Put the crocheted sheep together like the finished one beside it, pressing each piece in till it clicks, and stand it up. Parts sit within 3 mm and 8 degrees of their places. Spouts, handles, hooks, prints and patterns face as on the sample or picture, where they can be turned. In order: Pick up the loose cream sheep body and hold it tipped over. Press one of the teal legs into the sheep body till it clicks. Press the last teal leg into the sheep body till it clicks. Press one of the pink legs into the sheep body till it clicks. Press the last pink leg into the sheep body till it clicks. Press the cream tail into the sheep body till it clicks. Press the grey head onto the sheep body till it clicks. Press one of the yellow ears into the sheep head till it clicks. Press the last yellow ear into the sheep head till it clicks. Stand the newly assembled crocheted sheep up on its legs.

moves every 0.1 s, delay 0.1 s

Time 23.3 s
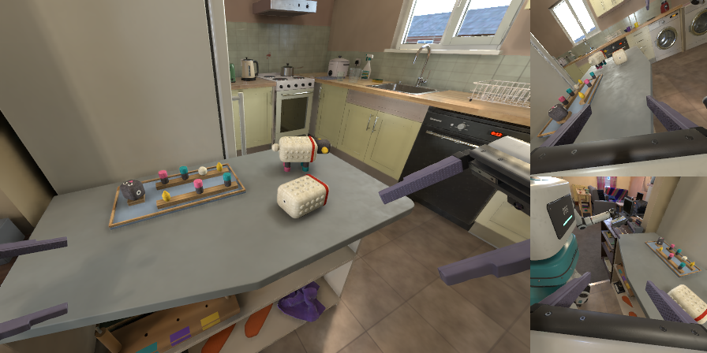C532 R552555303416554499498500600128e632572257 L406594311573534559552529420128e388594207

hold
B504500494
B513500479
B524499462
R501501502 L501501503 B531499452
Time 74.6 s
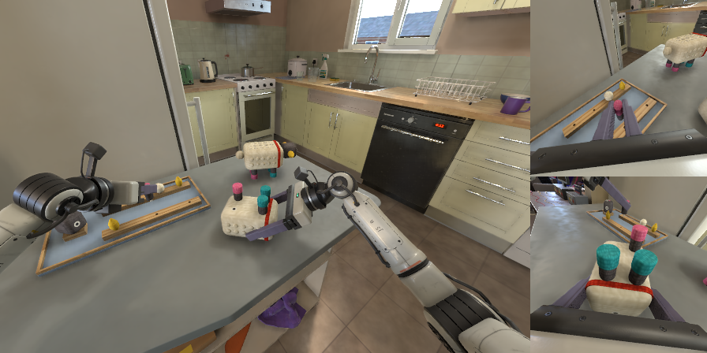C532 R493608360419557512515500599103e583595290 L422587372503554584600501495017e390579253

L552491491500506500500
L552492490500506500500e514500516
L552492490499506500500
L552491490500506500500
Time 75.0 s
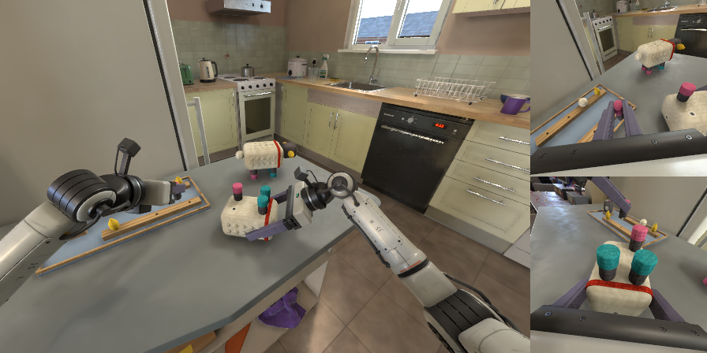C532 R493608360419557512515500599103e583595290 L445583368511554583599501487017e396580259

L552492490500507500500
L552492490500507499500
L550492491500506499500
L545493492500505500500
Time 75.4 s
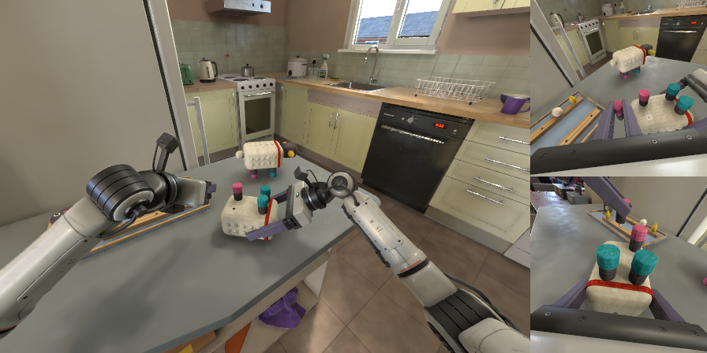C532 R493608360419557512515500599103e583595290 L471579363520554582597501476017e408580269

L533495494500504500500
L520497496
L510499498
L505499499500501500500
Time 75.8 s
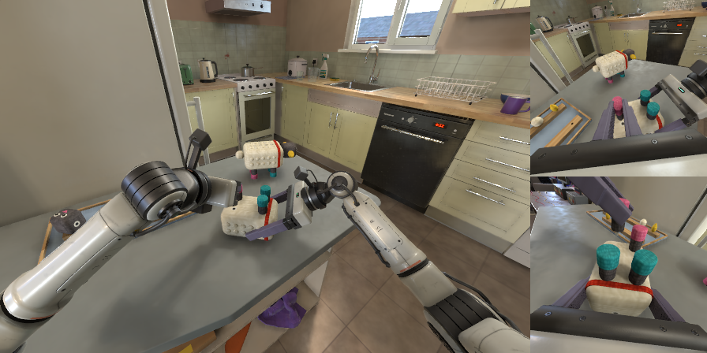C532 R493608360419557512515500599103e583595290 L483577360523554581596501472017e413580272

hold
hold
hold
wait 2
L497508500
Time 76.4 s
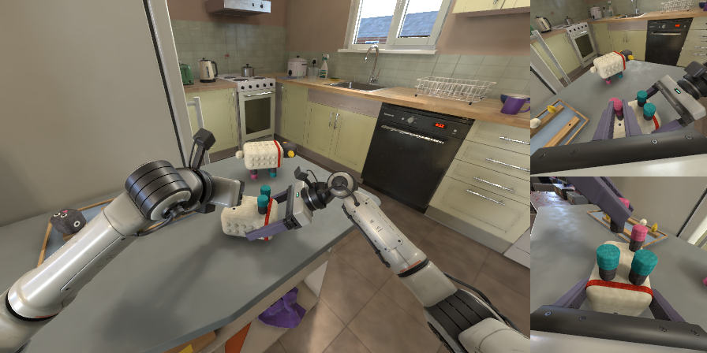C532 R493608360419557512515500599103e583595290 L484576360524554581596501471017e414580273

L495516499
L495517499
L498514500
L500512500
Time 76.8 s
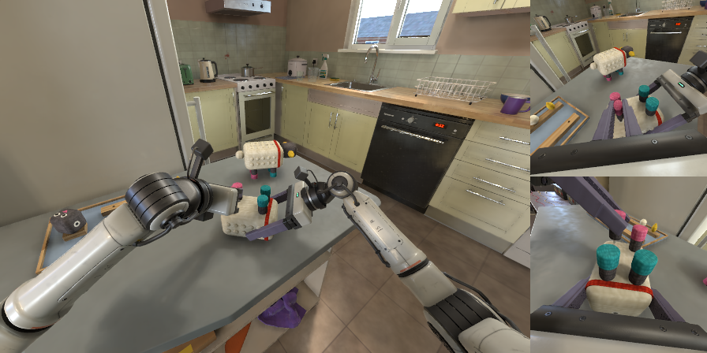C532 R493608360419557512515500599103e583595290 L483581360524554581596501471017e412582270

L500512500
L500513500
L500512500
L500512500
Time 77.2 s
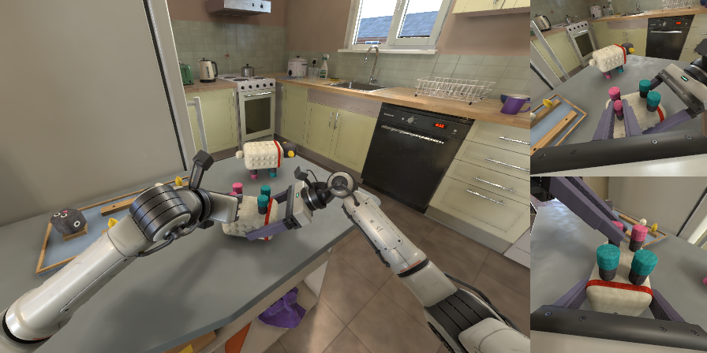C532 R493608360419557513516500599103e583595290 L483585360524553581596501471017e412585268

hold
hold
R500502499 L500507501
R500501499 L500502500
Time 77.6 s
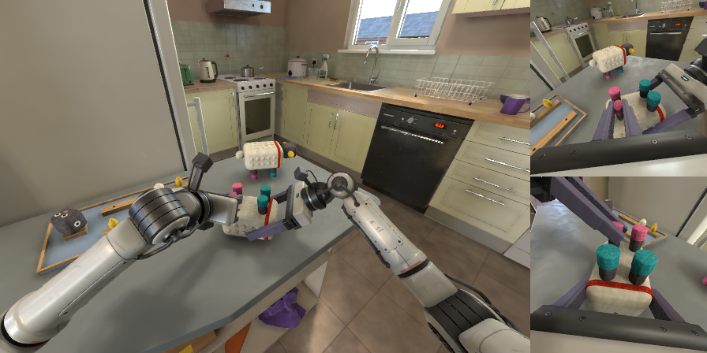C532 R493608360419557513516499599103e583595290 L483585360525553581596501471018e411585268

R500500499 L500500500498500501500
L500499500
hold
hold
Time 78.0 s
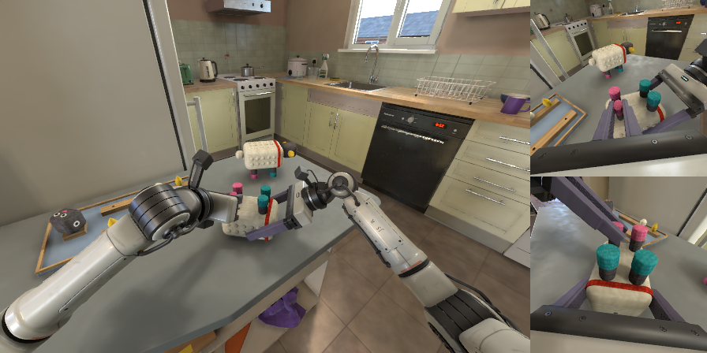C532 R493608359419557512515501599103e583595289 L483585360524554580596500471018e412584268

hold
L500499500500500501527
hold
hold
hold
